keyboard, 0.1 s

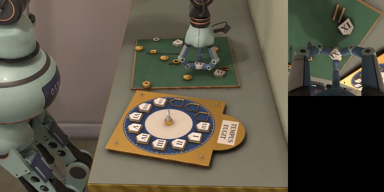R 133 741 1201, -1 100 1, -19 1 -98, 27, tips 0 -23 132, 18 10 132, -19 11 132. Base. Camera 781, -3 57 82, 100 5 0

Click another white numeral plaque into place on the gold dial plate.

> a5 r1 s11 e4 x15 thumb 0 0 -1
